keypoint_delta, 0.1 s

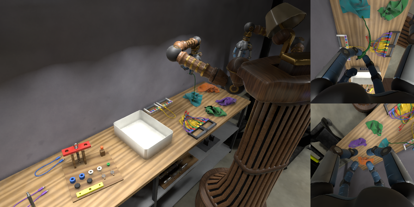R 784 644 1758, 0 100 0, -79 0 62, 44, tips 0 -32 178, 31 0 179, 0 31 178, -32 0 179. L 365 773 1741, 0 100 0, 100 0 -1, 163, tips 0 148 155, 14 0 178, 0 -34 132, -14 0 178. Base. Camera 1170, 3 54 84, 100 -5 0

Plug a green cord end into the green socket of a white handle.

R500500500503500497496500503t500500500i500500500m500500500r500500500 L487540498504501508495501494t500500500i488500493m500501500r513500493 B500500500
